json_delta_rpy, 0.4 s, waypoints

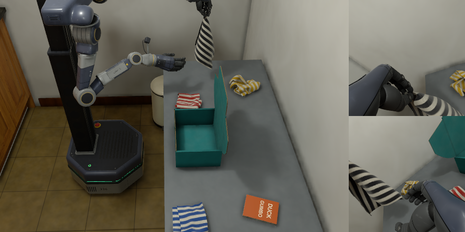R 492 -69 994, 60 74 -32, 78 -63 0, 54, tips 15 12 125, 21 81 125, 4 82 125, -13 82 122, -28 84 109. L 632 15 1191, 24 9 -97, -90 -36 -25, 0, tips 16 -41 123, 21 -55 126, 4 -54 125, -12 -48 122, -28 -51 110. Base. Camera 448 -1612 2044, 1 72 -69, 100 -2 0

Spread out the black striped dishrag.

{"right": {"position": {"x": 7.1, "y": 11.9, "z": 1.8}, "rotation": {"roll": 2.0, "pitch": -1.5, "yaw": -6.9}, "grip": 0.51, "thumb": {"thumb_x": 0.0, "thumb_y": 2.7, "thumb_z": 0.0}, "index": {"index_x": 0.0, "index_y": -1.6, "index_z": 0.0}, "middle": {"middle_x": -0.1, "middle_y": 0.3, "middle_z": -0.1}, "ring": {"ring_x": 0.0, "ring_y": -0.6, "ring_z": 0.0}, "little": {"little_x": 0.0, "little_y": 0.5, "little_z": 0.0}}, "left": {"position": {"x": 8.7, "y": -18.2, "z": 1.4}, "rotation": {"roll": 0.0, "pitch": -0.1, "yaw": 5.6}, "thumb": {"thumb_x": 1.4, "thumb_y": -10.8, "thumb_z": -4.2}, "index": {"index_x": -0.9, "index_y": 8.6, "index_z": -3.4}, "middle": {"middle_x": 0.2, "middle_y": 2.6, "middle_z": -1.2}, "ring": {"ring_x": 0.0, "ring_y": -0.9, "ring_z": 0.0}, "little": {"little_x": 0.1, "little_y": -0.9, "little_z": 0.0}}, "base": {"forward": 0.0, "left": 0.2, "turn_left": 0.0}}
